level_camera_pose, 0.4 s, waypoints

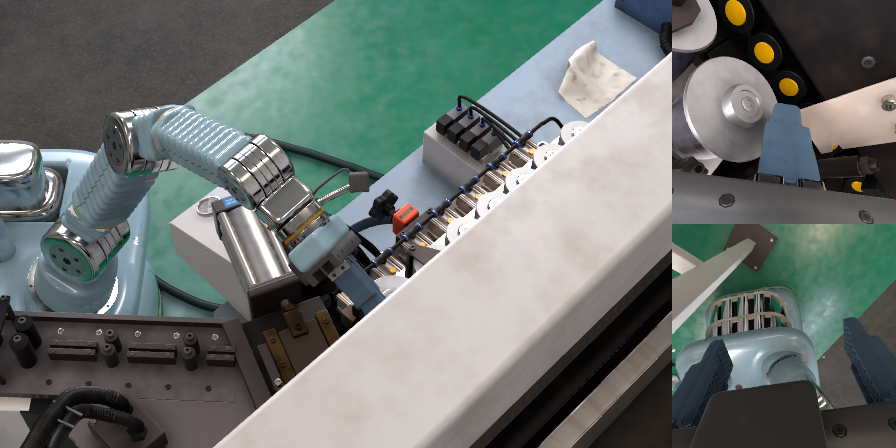R -865 1300 731, 0 100 0, -100 0 1, 94. L 27 1166 715, 66 46 -60, -26 -61 -75, 0. Camera 2139, -2 81 59, 100 2 0
R284825433500600500400500501094 L507791429566546440474439425000

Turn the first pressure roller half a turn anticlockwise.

L506784433566545440473439425040
